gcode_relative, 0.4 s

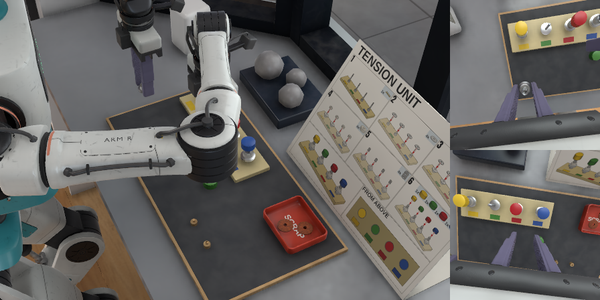R 451 -28 110, 1 1 -100, 14 -99 -1, 42. L 349 143 121, -1 0 -100, 14 -99 0, 31. Base. Camera 164 -927 1066, 22 64 -73, 95 -32 1

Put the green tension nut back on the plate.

T1 G91 G1 X-23.2 Y-50.4 Z-29.2
T2 G91 G1 X85.8 Y-34.9 Z-6.3 A0.0 B0.0 C0.0 S28.0
